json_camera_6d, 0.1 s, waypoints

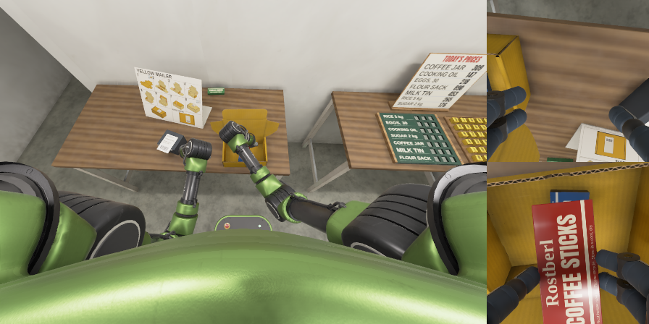R 10 -88 895, -4 14 99, -100 -2 -3, 50, tips 0 -33 145, 12 34 147, -12 34 146. L -224 -39 817, 4 4 100, -100 -3 4, 77, tips 0 48 145, 12 -47 146, -12 -46 147. Base. Head 0 66. Camera 910, 0 -41 -91
{"right": {"position": [0.010, -0.088, 0.895], "rotation": [-0.018, 0.989, -0.144, -0.999, -0.023, -0.032], "gripper": 0.050, "thumb": [0.000, -0.033, 0.145], "index": [0.012, 0.034, 0.147], "middle": [-0.012, 0.034, 0.146]}, "left": {"position": [-0.224, -0.039, 0.817], "rotation": [-0.031, 0.999, -0.035, -0.999, -0.029, 0.036], "gripper": 0.077, "thumb": [0.000, 0.048, 0.145], "index": [0.012, -0.047, 0.146], "middle": [-0.012, -0.046, 0.147]}, "base": [0.000, 0.000, 0.000], "head": [0.001, 1.152]}

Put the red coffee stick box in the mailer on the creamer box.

{"right": {"position": [0.004, -0.079, 0.938], "rotation": [0.006, 0.962, -0.273, -1.000, 0.005, -0.006], "gripper": 0.036, "thumb": [0.000, -0.025, 0.144], "index": [0.012, 0.026, 0.146], "middle": [-0.012, 0.026, 0.145]}, "left": {"position": [-0.223, -0.040, 0.817], "rotation": [-0.031, 0.999, -0.036, -0.999, -0.030, 0.036], "gripper": 0.077, "thumb": [0.000, 0.048, 0.145], "index": [0.012, -0.046, 0.146], "middle": [-0.012, -0.047, 0.147]}, "base": [0.000, 0.000, 0.000], "head": [-0.010, 1.148]}
